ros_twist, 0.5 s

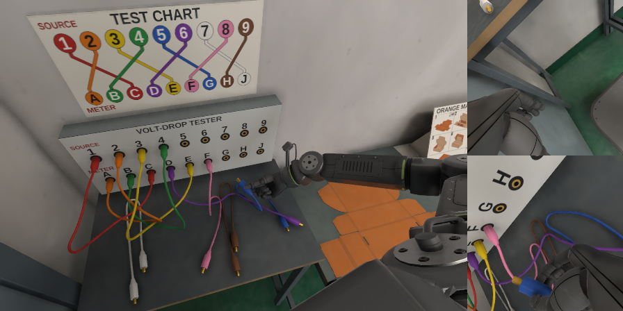R 450 -241 1020, 19 98 -10, 34 -16 -93, 14, tips 13 27 104, 20 53 105, 6 53 105, -9 36 47, -18 35 42. L 123 222 793, -34 7 -94, -94 4 34, 81, tips 13 10 103, 18 -89 104, 3 -90 105, -11 -90 102, -24 -88 86. Base. Head -26 47. Camera 123 -36 1574, 61 -30 -73, -43 -90 0

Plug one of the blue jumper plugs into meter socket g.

right_twist: {linear: {x: 0.113, y: 0.003, z: -0.046}, angular: {x: 0.48, y: 0.47, z: -0.75}}
right_gripper: {position: 0.000}
right_thumb: {thumb_x: 0.001, thumb_y: 0.011, thumb_z: -0.007}
right_index: {index_x: -0.001, index_y: -0.006, index_z: -0.004}
right_middle: {middle_x: 0.000, middle_y: -0.002, middle_z: -0.001}
right_ring: {ring_x: 0.000, ring_y: 0.000, ring_z: 0.000}
right_little: {little_x: 0.000, little_y: 0.000, little_z: 0.000}
left_twist: {linear: {x: 0.000, y: 0.000, z: 0.000}, angular: {x: 0.00, y: 0.00, z: 0.00}}
left_gripper: {position: 0.081}
left_thumb: {thumb_x: 0.000, thumb_y: 0.000, thumb_z: 0.000}
left_index: {index_x: 0.000, index_y: 0.000, index_z: 0.000}
left_middle: {middle_x: 0.000, middle_y: 0.000, middle_z: 0.000}
left_ring: {ring_x: 0.000, ring_y: 0.000, ring_z: 0.000}
left_little: {little_x: 0.000, little_y: 0.000, little_z: 0.000}
cmd_vel: {linear: {x: 0.000, y: 0.000}, angular: {z: 0.000}}
head: {pan: 0.00, tilt: 0.00}
